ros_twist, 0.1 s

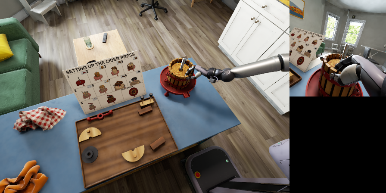R 595 149 187, 17 65 -74, 96 8 28, 4, tips 14 29 104, 18 47 105, 4 44 104, -10 45 101. Base. Camera 208 562 850, 46 -18 -87, -36 -93 0

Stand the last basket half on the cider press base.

twist: {linear: {x: 0.000, y: 0.000, z: 0.000}, angular: {x: 0.00, y: 0.00, z: 0.00}}
gripper: {position: 0.000}
thumb: {thumb_x: -0.016, thumb_y: -0.120, thumb_z: 0.070}
index: {index_x: 0.005, index_y: 0.092, index_z: 0.056}
middle: {middle_x: -0.001, middle_y: 0.021, middle_z: 0.010}
ring: {ring_x: 0.003, ring_y: 0.015, ring_z: 0.005}
cmd_vel: {linear: {x: 0.000, y: 0.000}, angular: {z: 0.00}}
